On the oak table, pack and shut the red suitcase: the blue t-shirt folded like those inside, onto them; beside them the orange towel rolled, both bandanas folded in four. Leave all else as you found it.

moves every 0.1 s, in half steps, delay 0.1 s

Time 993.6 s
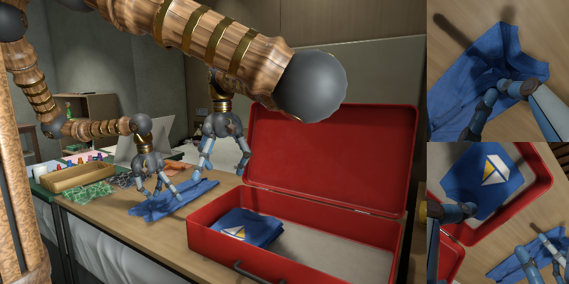C514 R503568452500600500419500558090t500445679i646500658m500555678r354500657e530503352 L435607496505600506440508421015t500518680i646500658m500484678r354500657e333540528

L513486521498500502500t500517499m500481500
L517484527498500502500t500515499m500482501
L521480533498500502500
L524478537496500502500
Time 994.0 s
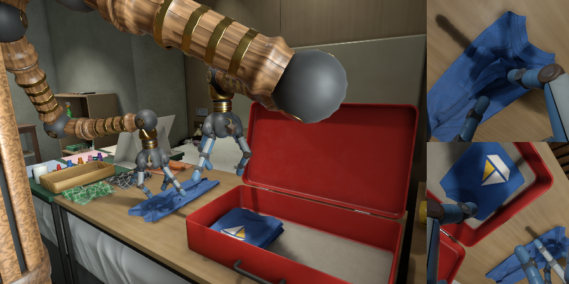C514 R503568452500600500419500558090t500445679i646500658m500555678r354500657e530503352 L439603502504600504440506420056t500538679i646500658m500463679r354500657e337540529

L528480543496500504500
L530482545496500504500
L530486547496500502500
L530492547498500502500e531484521
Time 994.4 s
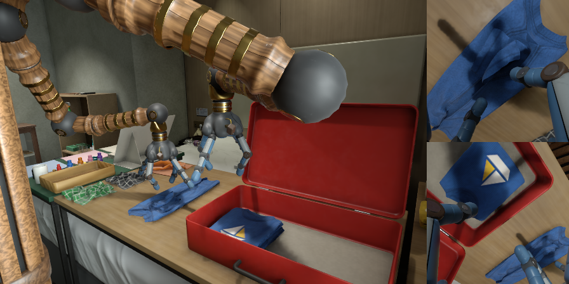C514 R503568452500600500419500558090t500445679i646500658m500555678r354500657e530503352 L446600512501600501439501420060t500540679i646500658m500461679r354500657e343538532

L530496547e531482521
L532498548e529484517
L532500548500500498500e527484517
L530502547e527484515
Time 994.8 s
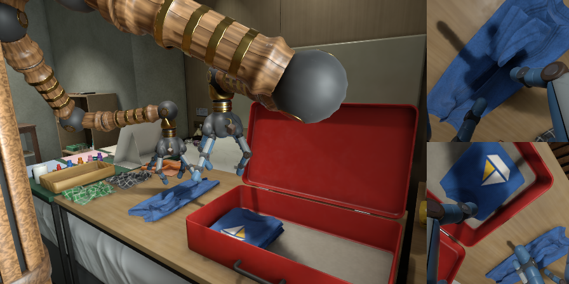C514 R503568452500600500419500558090t500445679i646500658m500555678r354500657e530503352 L453599522499600500439500420060t500540679i646500658m500460679r354500657e350534536

L530502547e527484515
L530502547e527482515
L528504547e529482513
L528506547e529482513
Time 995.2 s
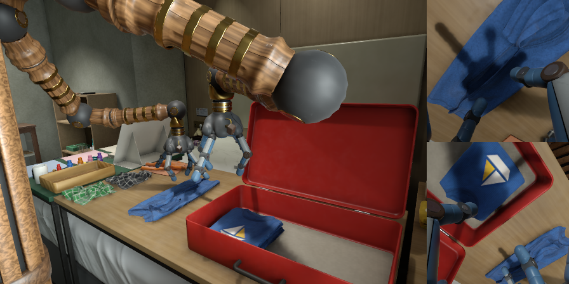C514 R503568452500600500419500558090t500445679i646500658m500555678r354500657e530503351 L460600533500600500439499420060t500540679i646500658m500460679r354500657e356530539

L530506547
L530506547
L528508545
L528510547
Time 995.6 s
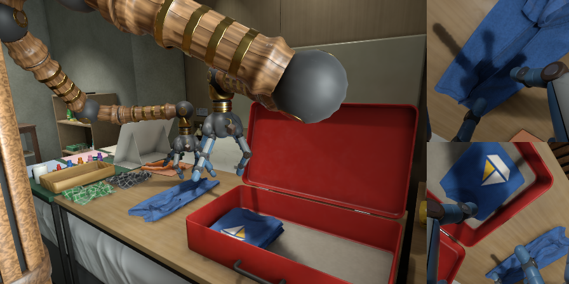C514 R503568452500600500419500558090t500445679i646500658m500555678r354500657e530503351 L467602543499600500439499420060t500540679i646500658m500460679r354500657e363527542

L530512547
L528518543e538480508
L526522541e538480506
L520530535
